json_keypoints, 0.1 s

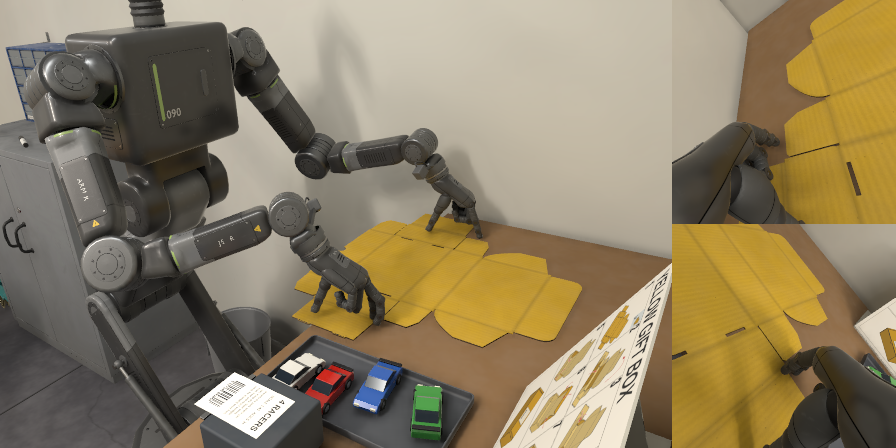R 470 -38 820, -7 -3 -100, 92 38 -8, 96, tips 15 -12 123, 23 97 126, 6 107 125, -10 40 66, -22 39 60. L 495 389 815, -8 -3 -100, -94 -32 8, 73, tips 15 12 123, 16 -108 123, 6 -43 75, -10 -40 66, -21 -39 60. Base. Camera 970 -730 1390, -54 73 -41, 82 57 -5
{"right": {"points": [478.3, -35.1, 939.9, 416.3, -60.4, 824.7, 523.1, -15.9, 815.8], "thumb": [15.2, -12.2, 123.0], "index": [23.1, 97.0, 126.1], "middle": [6.1, 106.5, 125.0], "ring": [-10.1, 40.2, 66.3], "little": [-21.7, 38.9, 59.9]}, "left": {"points": [504.2, 392.8, 934.7, 450.7, 374.6, 819.1, 538.8, 404.3, 811.3], "thumb": [15.2, 12.4, 123.0], "index": [15.6, -108.5, 122.6], "middle": [6.0, -43.3, 74.7], "ring": [-9.9, -40.3, 66.2], "little": [-21.3, -38.9, 60.0]}, "base": [0.0, 0.0, 0.000]}

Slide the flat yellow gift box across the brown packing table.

{"right": {"points": [479.0, -35.3, 938.0, 416.2, -61.1, 823.4, 523.0, -16.9, 813.6], "thumb": [14.9, -12.0, 123.1], "index": [23.0, 101.8, 125.3], "middle": [6.1, 106.7, 124.9], "ring": [-10.1, 40.3, 66.1], "little": [-21.3, 38.5, 60.4]}, "left": {"points": [504.6, 392.6, 934.6, 451.7, 374.5, 819.0, 538.2, 403.7, 811.2], "thumb": [15.0, 12.0, 123.1], "index": [15.6, -105.0, 123.4], "middle": [6.0, -43.8, 74.7], "ring": [-10.0, -40.4, 66.2], "little": [-21.0, -39.0, 60.6]}, "base": [0.3, 0.0, 0.000]}
